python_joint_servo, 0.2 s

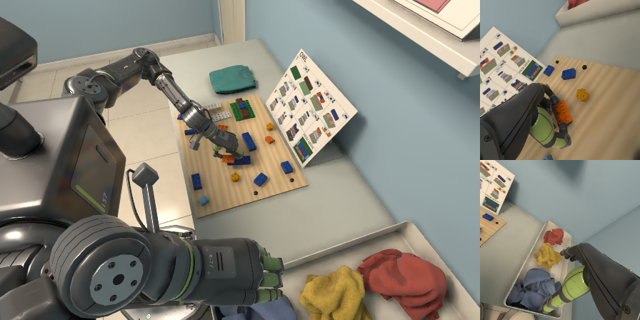R joints 3 124 27 128 -74 64 -127, 370 -261 414, 0 0 -100, 100 0 0, 96, tips 15 -12 123, 21 106 124, 4 106 125, -13 107 122, -28 104 102. L joints 52 68 -81 126 31 -53 57, 403 225 63, 0 0 -100, -96 29 0, 26, tips 16 -18 107, 17 -75 108, 6 -44 63, -10 -41 57, -21 -41 52. Torso joints 437. Base. Camera 377 -349 820, 7 59 -80, 99 -16 -3
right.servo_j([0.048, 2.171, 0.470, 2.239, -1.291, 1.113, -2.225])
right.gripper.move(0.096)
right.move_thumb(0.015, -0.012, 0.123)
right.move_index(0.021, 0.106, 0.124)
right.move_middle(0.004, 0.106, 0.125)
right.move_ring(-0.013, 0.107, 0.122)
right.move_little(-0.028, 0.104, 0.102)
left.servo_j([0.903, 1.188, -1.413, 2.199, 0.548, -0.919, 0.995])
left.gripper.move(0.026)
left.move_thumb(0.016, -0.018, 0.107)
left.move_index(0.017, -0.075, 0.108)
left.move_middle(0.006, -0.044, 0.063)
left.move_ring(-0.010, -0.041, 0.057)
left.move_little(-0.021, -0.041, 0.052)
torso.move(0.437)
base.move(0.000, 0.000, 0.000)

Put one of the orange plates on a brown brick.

left.servo_j([0.914, 1.274, -1.389, 2.117, 0.642, -0.828, 0.931])
left.gripper.move(0.011)
left.move_thumb(0.017, -0.030, 0.104)
left.move_index(0.018, -0.063, 0.103)
left.move_middle(0.006, -0.045, 0.063)
left.move_ring(-0.010, -0.042, 0.057)
